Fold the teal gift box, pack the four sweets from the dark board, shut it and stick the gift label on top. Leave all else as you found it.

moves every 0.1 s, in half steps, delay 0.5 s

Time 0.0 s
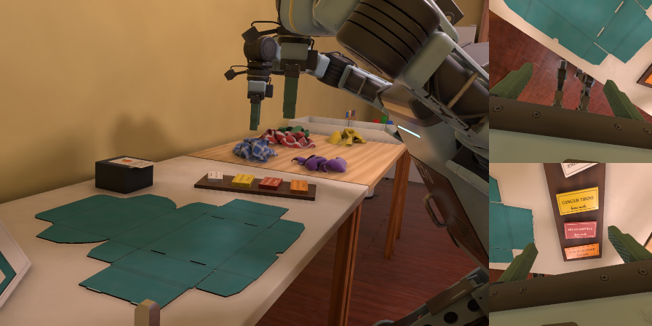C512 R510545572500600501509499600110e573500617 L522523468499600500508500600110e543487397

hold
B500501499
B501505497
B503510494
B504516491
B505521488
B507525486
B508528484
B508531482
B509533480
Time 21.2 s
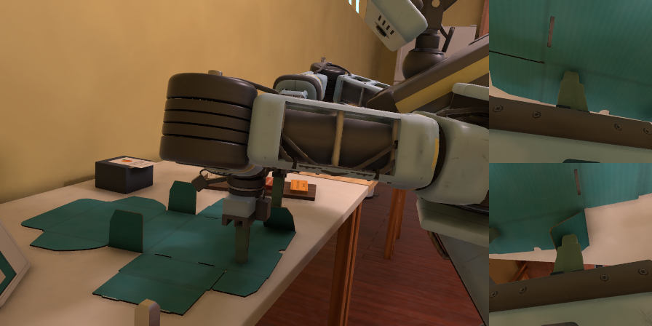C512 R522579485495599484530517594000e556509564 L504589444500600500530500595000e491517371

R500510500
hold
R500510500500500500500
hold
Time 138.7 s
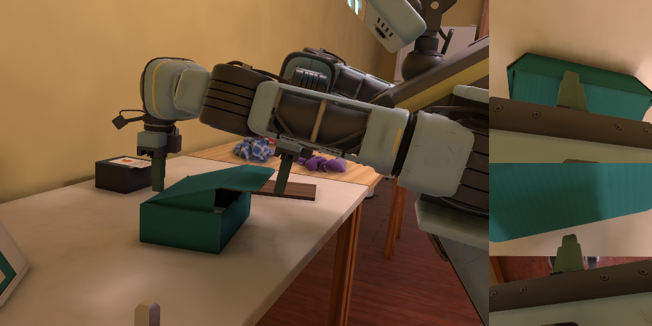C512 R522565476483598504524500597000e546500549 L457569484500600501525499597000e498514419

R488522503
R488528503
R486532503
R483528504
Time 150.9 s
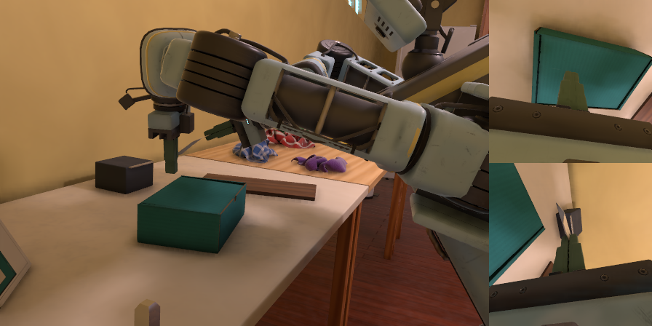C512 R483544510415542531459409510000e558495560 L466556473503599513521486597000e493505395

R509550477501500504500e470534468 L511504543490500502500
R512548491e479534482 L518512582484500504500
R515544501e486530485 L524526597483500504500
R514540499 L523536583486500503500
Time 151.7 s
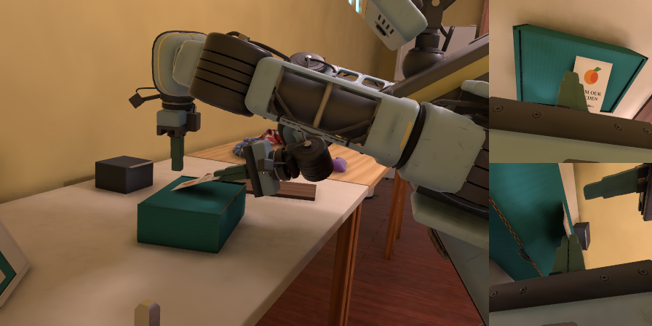C512 R489563490409530530470405506000e539505540 L468557485501600506521494598000e495505407

L500522498
R500500500 L500542498
L500546498
L498536500
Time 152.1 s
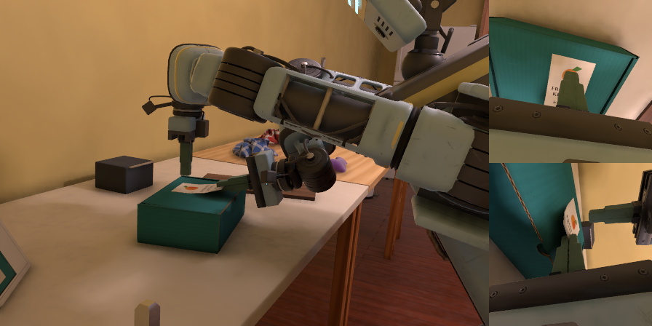C512 R491568489409531529470405506000e537509538 L470562493500600501521499598000e501508423

L500520500
hold
hold
R502498500500500500510
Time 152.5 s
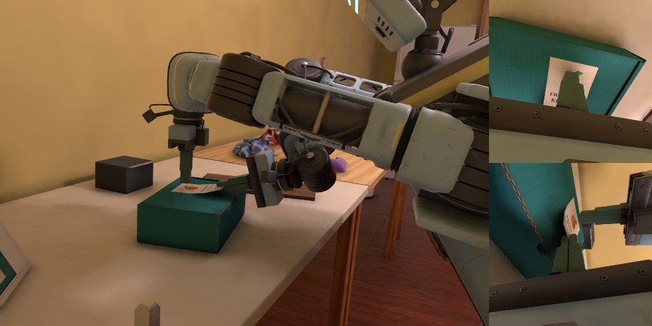C512 R491568489410531529470405506000e537509538 L470568493500600501521499598000e500511422

R504494501500500500514
hold
R504496501
R523492501500500498500
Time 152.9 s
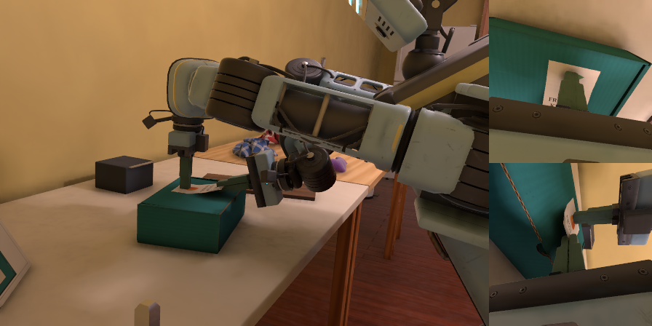C512 R491568489409531529470405506000e537509538 L470570493499600501521499598000e500512422

R542486504499500494500
R541478525499500486500e527468533
R531472550497500478500
R518468574493500471500
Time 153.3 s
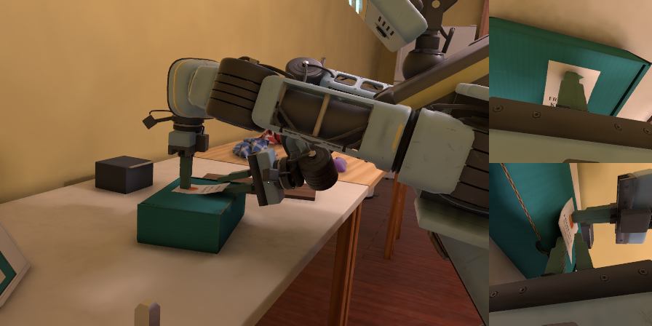C512 R491567489409531529470405506014e538509539 L470570493499600501521499598000e500512422

R506470591492502467500
R498476599492500469500
R494478602492500469500e617500599
R493480605492500469500e608516580
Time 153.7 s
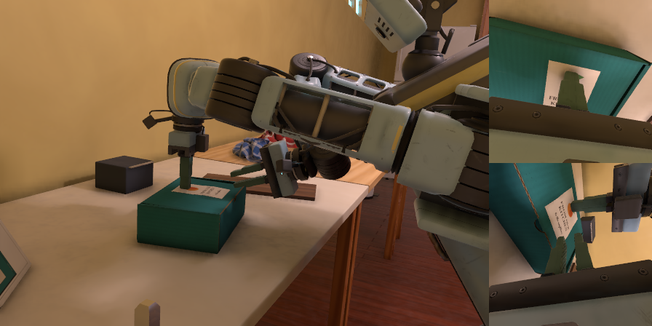C512 R499563493412537529463407507014e540505542 L470570493499600501521499598000e500512422

R491482599493500473500e591528562
R495490563496500484500e554524534
hold
hold
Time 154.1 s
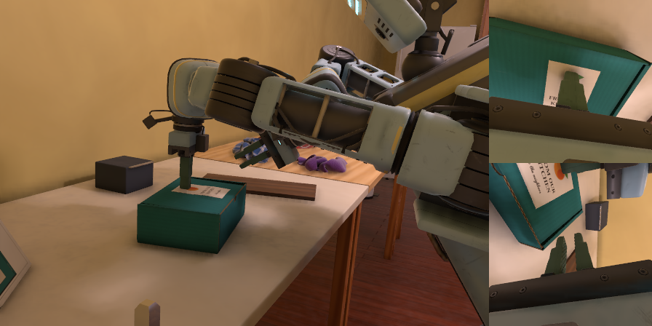C512 R501557512423558527443419512014e561498564 L470570493499600501521499598000e500513422

R498500500502500500500
hold
R498502500
L498510500
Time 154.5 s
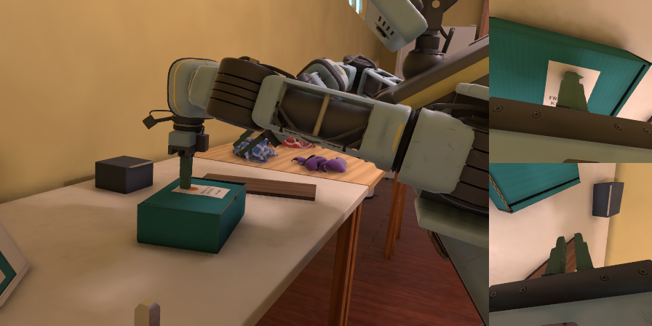C512 R500554529433570524431429515014e580502577 L470570493499600501521499598000e500512422

L498496500
L504484501
L534482496
L559492489
L545514491
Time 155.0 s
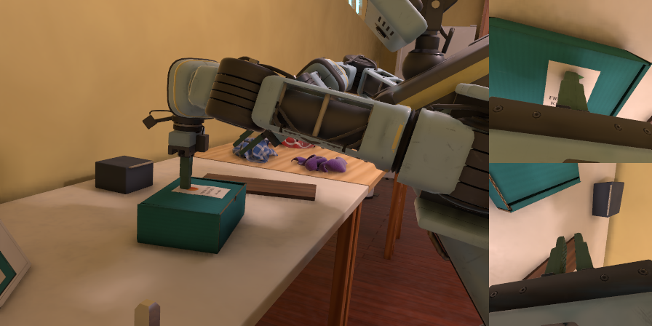C512 R500553528433570525431429514014e580502577 L470570493499600501521499598000e500512422

L516530498
L500526502
hold
hold
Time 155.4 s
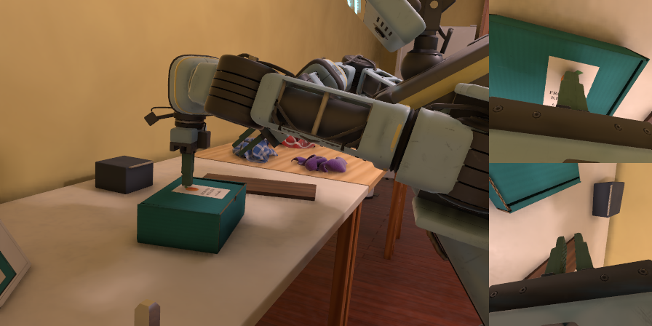C512 R499554529433570525431429514014e580502577 L471568493499600501521499598000e499510421

L500510500
L500498500
L506484499
L535482493
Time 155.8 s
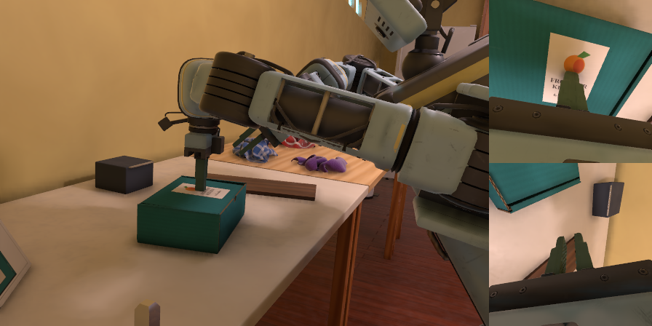C512 R499553528433570525431429514014e580502577 L479570492499600501521499598000e498510418

L563492487
L547514490
L517530496
L500526500500498498500
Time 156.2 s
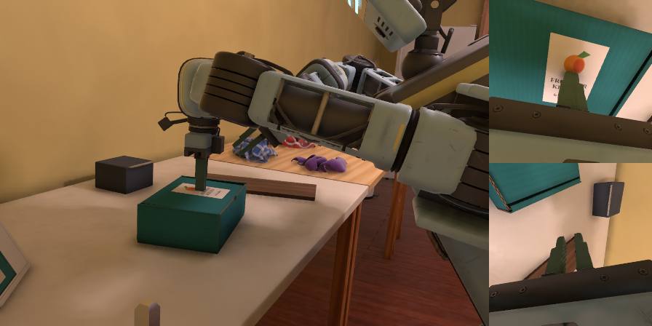C512 R499554529433570525431429514014e580502577 L479569492499600501521499598000e498510418

hold
hold
hold
hold
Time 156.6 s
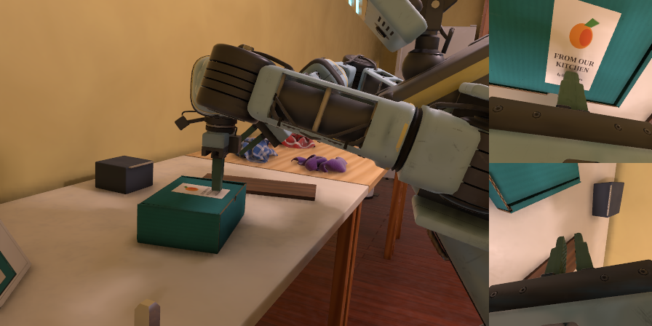C512 R499553528433570525431429514014e580502577 L488570490499600501521499598000e497508414

R498500500500500500540 L496480493
R498500500500500500540 L495450481500500498540
R500500500500500500538 L490440459504500499540e493462454
L487454437504500499540
L483470422504500499540
L481480414504500499527
